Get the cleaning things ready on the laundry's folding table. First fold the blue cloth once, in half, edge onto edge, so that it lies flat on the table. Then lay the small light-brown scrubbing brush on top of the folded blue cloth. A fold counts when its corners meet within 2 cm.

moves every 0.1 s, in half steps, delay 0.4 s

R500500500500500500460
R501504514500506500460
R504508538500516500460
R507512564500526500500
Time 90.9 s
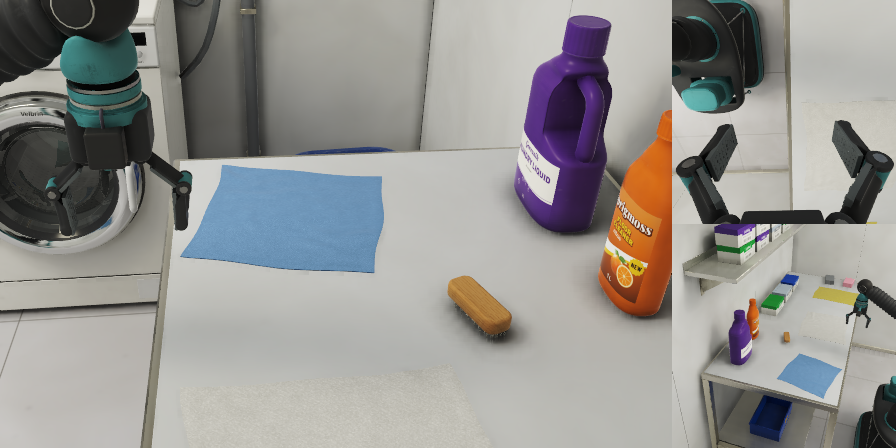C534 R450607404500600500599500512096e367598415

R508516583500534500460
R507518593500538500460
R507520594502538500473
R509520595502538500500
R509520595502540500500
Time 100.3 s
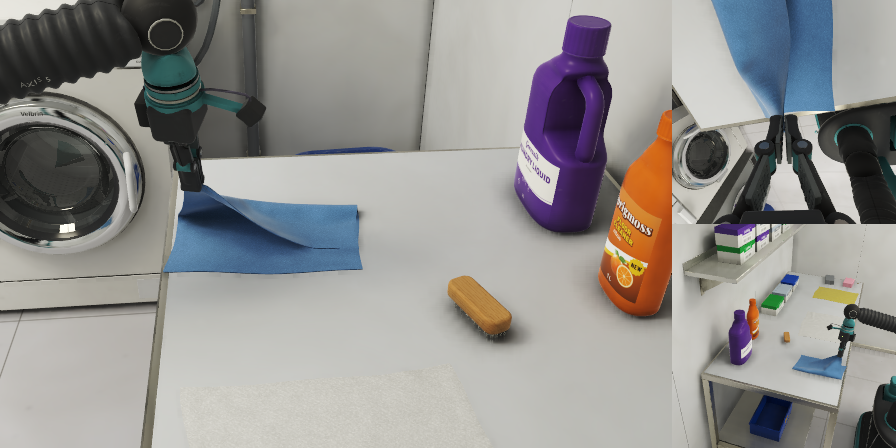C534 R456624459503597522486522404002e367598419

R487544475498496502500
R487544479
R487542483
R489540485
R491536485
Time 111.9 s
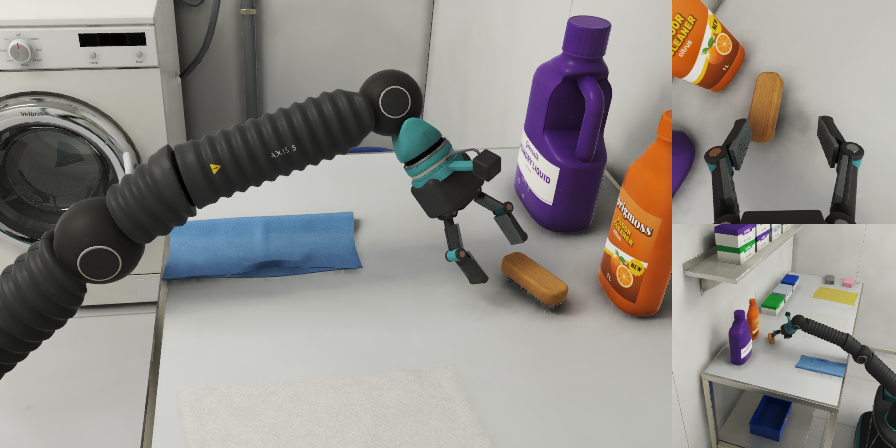C534 R555638438562573470434528431070e432632434

R510512497
hold
hold
hold
R500500500500500500460
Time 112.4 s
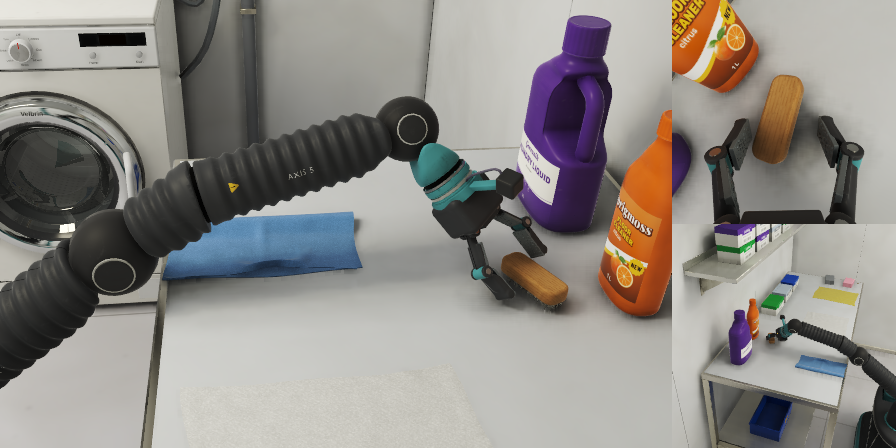C534 R562644439566570473439529426070e436636434

R500500500500500500460
R500500500500500500460
R498500500500500500460
R498500500500500500460
R500500498500500500490
R500500500500500500490
R500500500500500500490
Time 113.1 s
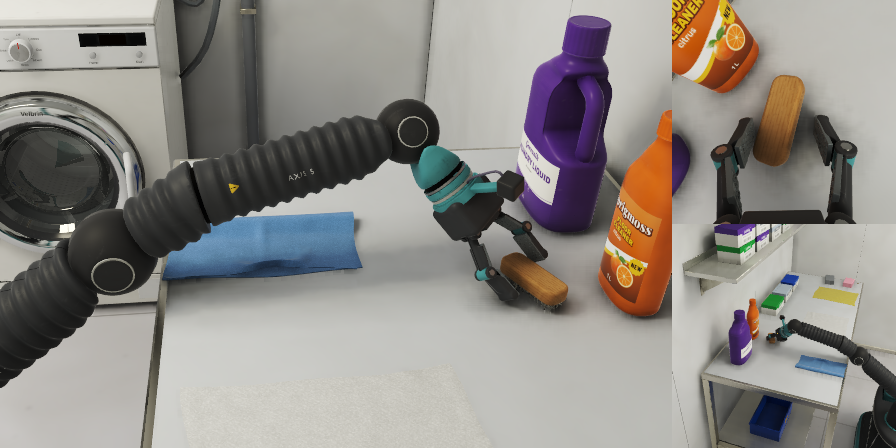C534 R562644439566570473439529426055e435636434

hold
hold
hold
hold
hold
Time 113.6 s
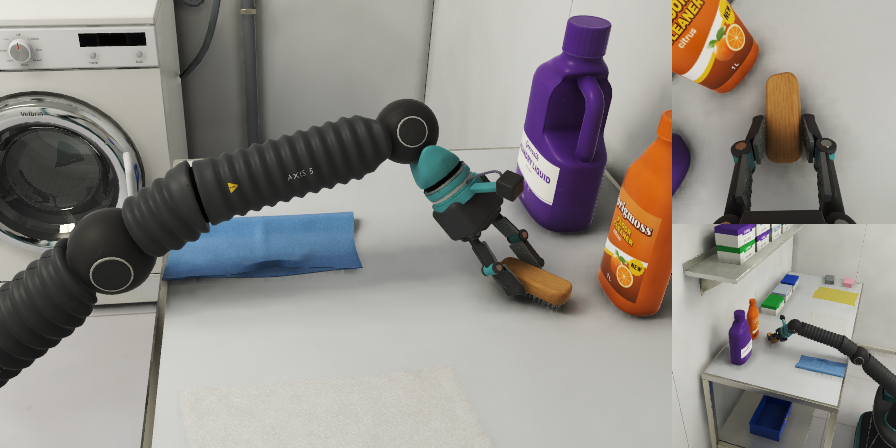C534 R562644438566570473439529426037e435636434

R492488502
R480474503
R460460506500498500500
R441458509500494500500
R421460514500484500500
R405466519500474500500
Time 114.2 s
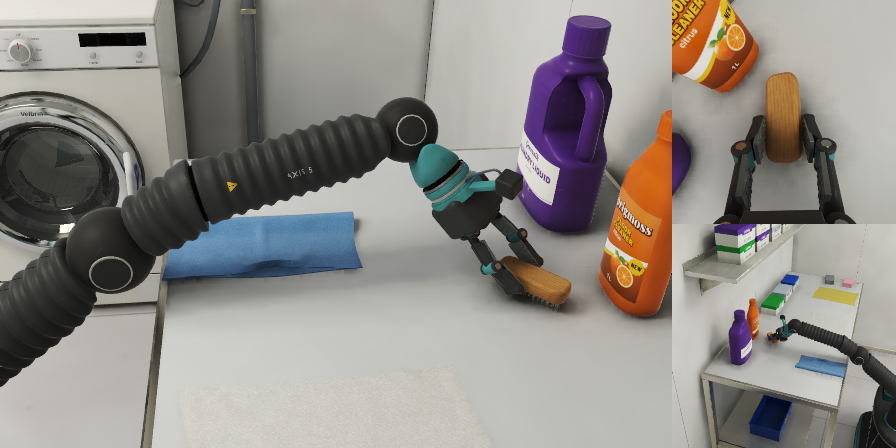C534 R561643439566570473439529426037e435635434

R395472523500468502500
R391480524500468502500
R391486524500468502500
R391490524502466502500
R391494524502466502500
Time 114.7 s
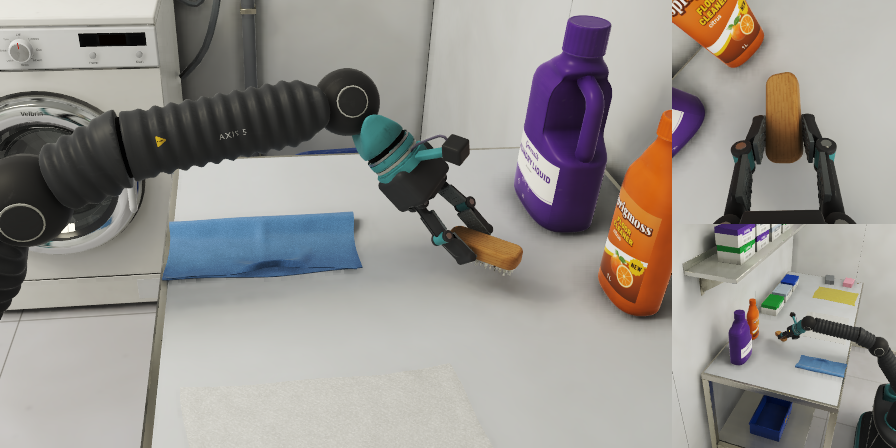C534 R543633442570569482450529418037e414616430

R390498526500468502500
R390500526500468502500
R390506526500466502500
R390512526500466502500
R394518529500468502500
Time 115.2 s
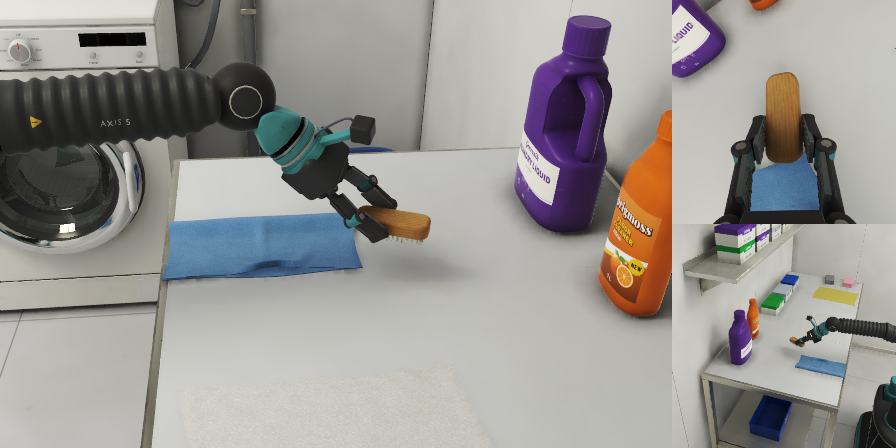C534 R514630449572570503476529407037e382600423

R405528525500474502500
R419536520500482502500
R445542513
R470542508
R488532503
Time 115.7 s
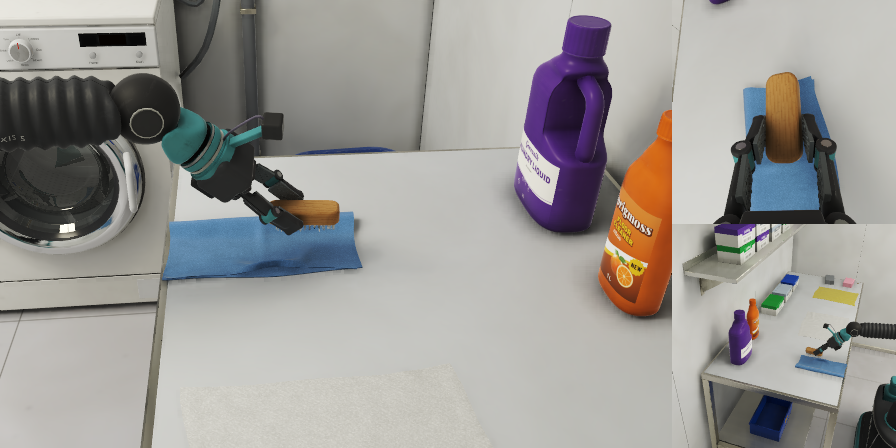C534 R485633456568569523504529404037e355597416

R496518502
R500508500
hold
hold
hold
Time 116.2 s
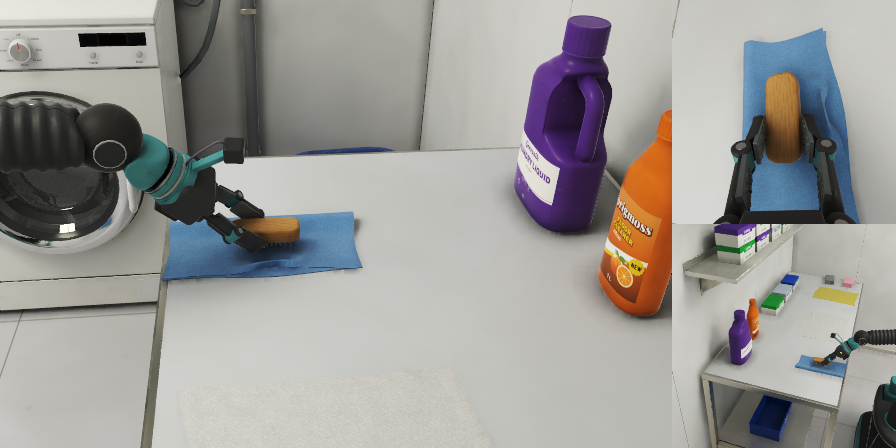C534 R475643458566570527509529405037e345598412

R500500500500500500516
hold
hold
hold
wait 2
R494492498
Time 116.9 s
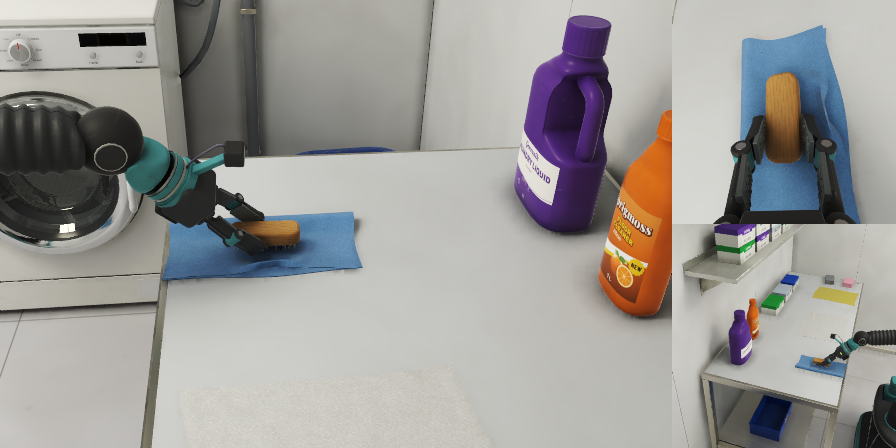C534 R475643458566570527508529405040e345598412

R480478493
R469458486
R463440484
R465428486
R473420489
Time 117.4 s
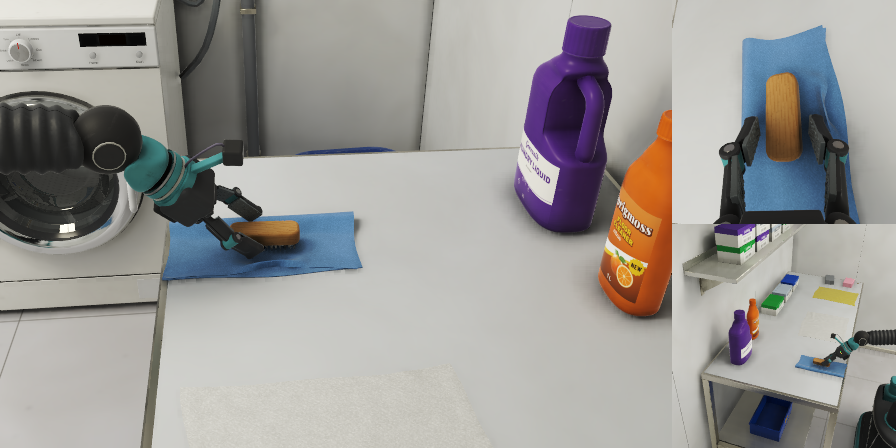C534 R474642458566570527508529405053e345598412

R482426493
R492438496
R496458500
R500480500
hold
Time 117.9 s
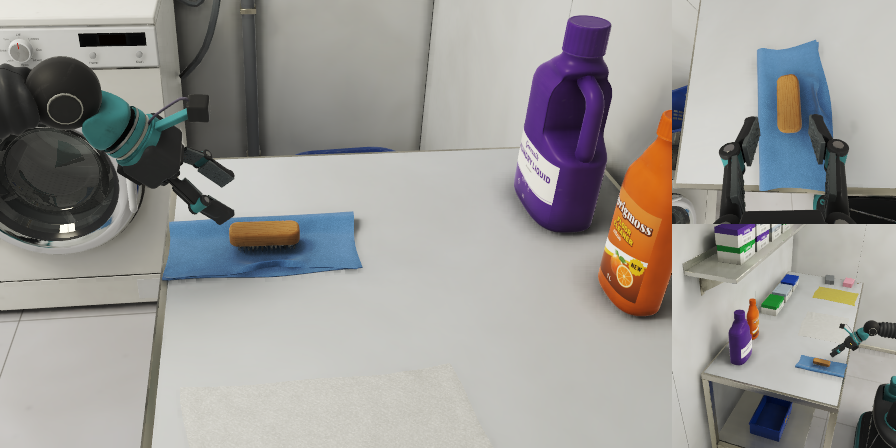C534 R466625454566570527509529405053e337599410

hold
hold
hold
hold
hold
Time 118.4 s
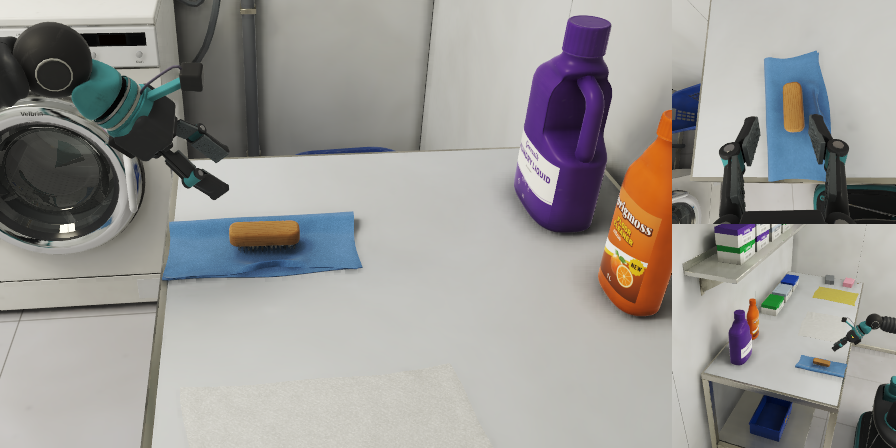C534 R465618454566570527508529405053e337599410

hold
hold
hold
hold
hold
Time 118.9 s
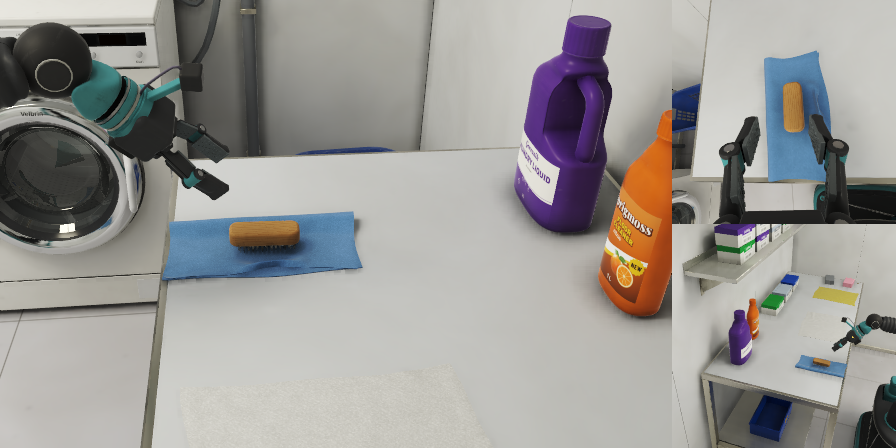C534 R465618454566570527508529405053e337599410

hold
hold
hold
hold
hold
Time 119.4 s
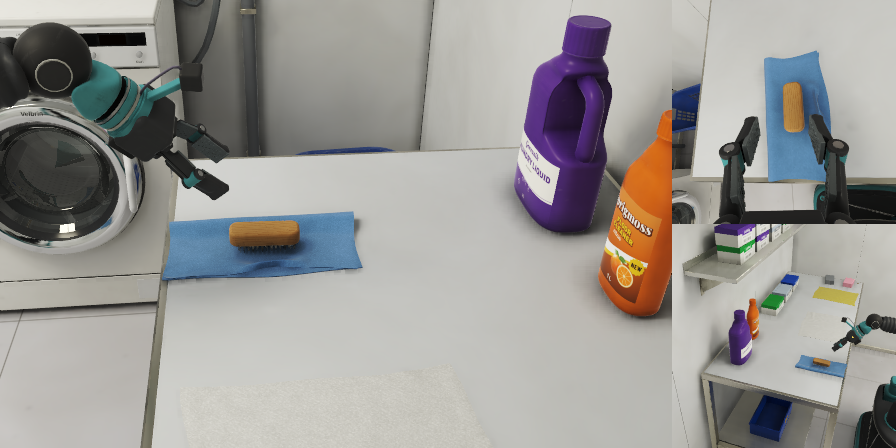C534 R465618454566570527508529405053e337599410

done
